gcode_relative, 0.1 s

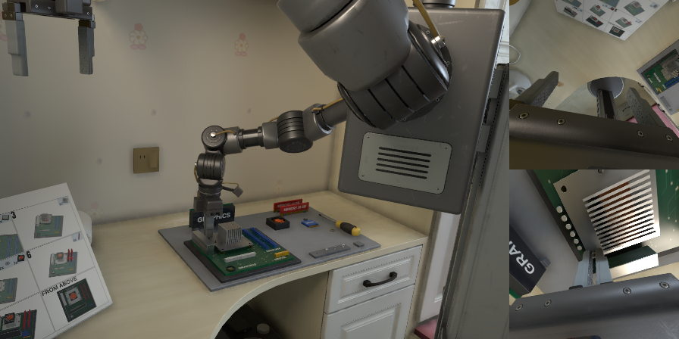R 585 -234 814, 0 0 -100, -74 68 0, 7. L 557 310 1306, 0 0 -100, 0 -100 0, 110. Base. Camera 9 787 1351, 38 -88 -27, -91 -41 7

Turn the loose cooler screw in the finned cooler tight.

T1 G91 G1 X0.0 Y0.0 Z0.0 A-0.2 B0.0 C-13.0 S4.8
